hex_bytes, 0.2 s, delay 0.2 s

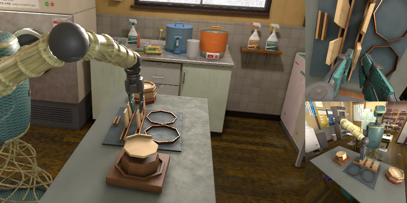R -48 594 1263, 13 99 -1, 99 -13 -10, 24. Camera 724, 2 40 91, 100 -4 0

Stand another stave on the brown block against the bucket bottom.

7FB80180A800800800C88
